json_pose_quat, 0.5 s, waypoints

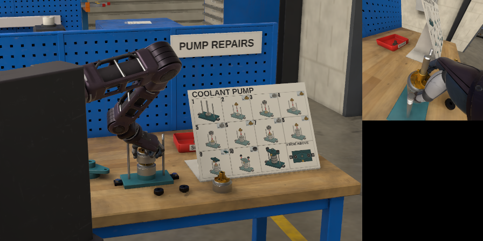R 219 -596 91, 41 -25 -88, -51 -86 0, 53, tips 13 6 104, 20 72 105, 5 72 105, -9 36 47, -18 36 43. Base. Camera -1015 493 712, 67 -68 -30, -71 -70 0
{"arm": {"position": [0.219, -0.596, 0.091], "rotation": [0.065, 0.934, -0.257, 0.240], "gripper": 0.053, "thumb": [0.013, 0.006, 0.104], "index": [0.020, 0.072, 0.105], "middle": [0.005, 0.072, 0.105], "ring": [-0.009, 0.036, 0.047], "little": [-0.018, 0.036, 0.043]}, "base": [0.000, 0.000, 0.000]}

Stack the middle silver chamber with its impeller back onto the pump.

{"arm": {"position": [0.218, -0.595, 0.090], "rotation": [0.066, 0.934, -0.257, 0.239], "gripper": 0.038, "thumb": [0.015, 0.031, 0.101], "index": [0.019, 0.060, 0.105], "middle": [0.005, 0.060, 0.103]}}
